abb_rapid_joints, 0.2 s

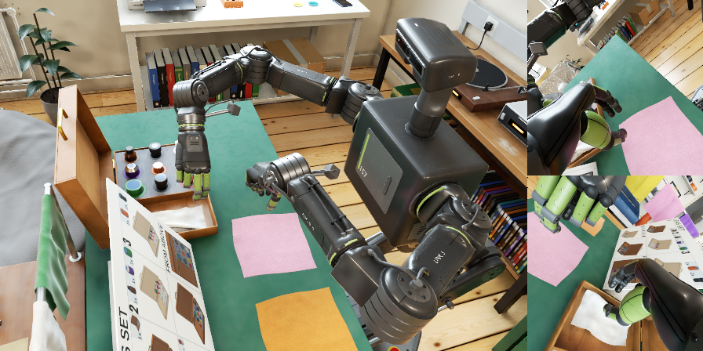R joints 97 42 -85 87 120 -64 -46, 515 -96 899, 11 11 -99, 6 99 11, 28, tips 15 26 124, 24 69 125, 6 68 126, -10 40 66, -22 39 59. L joints 108 33 -91 113 114 -53 -16, 365 -24 905, 5 -5 -100, 5 100 -5, 29, tips 15 -25 124, 24 -69 126, 6 -68 125, -10 -41 66, -21 -39 59. Torso joints 236. Base. Camera 633 610 1635, -27 -67 -69, -95 30 8
T_ROB_R: MoveAbsJ [97.4,41.8,-84.8,87.4,120.2,-63.9,-45.6], vmax, fine, tool0;
T_ROB_R: g_MoveTo 27.8;
T_ROB_R: Set_thumb [15.2,25.7,124.4];
T_ROB_R: Set_index [23.5,68.6,124.8];
T_ROB_R: Set_middle [6.3,68.4,125.5];
T_ROB_R: Set_ring [-9.9,39.8,66.1];
T_ROB_R: Set_little [-21.6,39.3,59.0];
T_ROB_L: MoveAbsJ [107.8,33.1,-91.0,113.0,114.3,-52.7,-16.0], vmax, fine, tool0;
T_ROB_L: g_MoveTo 28.6;
T_ROB_L: Set_thumb [15.1,-25.0,124.4];
T_ROB_L: Set_index [24.0,-68.8,125.5];
T_ROB_L: Set_middle [6.2,-68.4,125.1];
T_ROB_L: Set_ring [-9.5,-40.7,65.9];
T_ROB_L: Set_little [-21.1,-38.7,59.3];
Set_torso [236.0];
Set_base [0.0,0.0,0.0];

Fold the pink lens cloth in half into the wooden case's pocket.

T_ROB_R: MoveAbsJ [98.3,42.4,-85.4,92.7,119.1,-62.9,-40.1], vmax, fine, tool0;
T_ROB_R: g_MoveTo 28.0;
T_ROB_R: Set_thumb [15.0,25.4,124.4];
T_ROB_R: Set_index [23.3,69.3,124.8];
T_ROB_R: Set_middle [6.1,68.9,125.3];
T_ROB_R: Set_ring [-9.9,39.8,66.2];
T_ROB_R: Set_little [-21.3,39.3,58.4];
T_ROB_L: MoveAbsJ [108.4,35.3,-92.0,116.8,114.1,-51.5,-15.0], vmax, fine, tool0;
T_ROB_L: g_MoveTo 28.5;
T_ROB_L: Set_thumb [15.1,-25.1,124.4];
T_ROB_L: Set_index [24.0,-68.7,125.6];
T_ROB_L: Set_middle [6.3,-68.8,125.2];
T_ROB_L: Set_ring [-9.5,-40.7,66.0];
T_ROB_L: Set_little [-20.9,-38.8,59.3];
Set_base [-0.1,-0.1,0.0];
